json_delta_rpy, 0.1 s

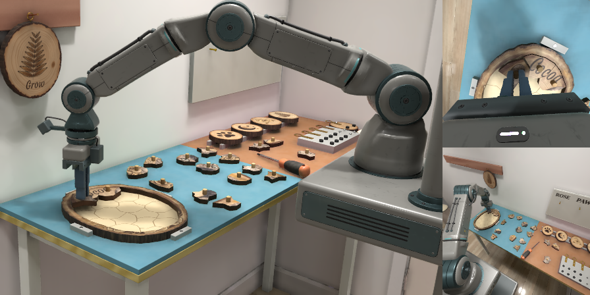R 630 356 822, 0 0 -100, 44 -90 0, 9. Base. Camera -277 1208 1331, 51 -80 -30, -83 -55 6

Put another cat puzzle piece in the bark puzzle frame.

{"arm": {"position": {"x": 0.1, "y": 0.4, "z": -2.5}, "grip": 0.00}}
